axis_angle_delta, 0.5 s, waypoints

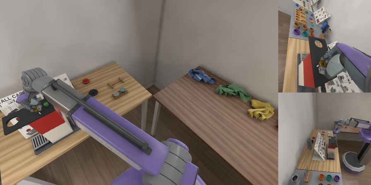R 626 357 336, 0 0 -100, 57 82 0, 18, tips 15 28 122, 24 61 123, 5 61 123, -8 29 64, -17 31 56. Base. Camera 22 130 894, 55 -36 -75, -55 -84 0

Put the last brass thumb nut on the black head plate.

position: 0.0 0.0 -0.2; rotation: 0.93 0.20 -0.30 0.2; gripper: 0.4; thumb: 0.1 1.6 -0.5; index: -0.2 -0.8 -0.2; middle: 0.1 -0.7 -0.3; ring: 0.0 0.0 -0.2; little: 0.1 0.0 0.1
base: 0.0 0.0 0.0
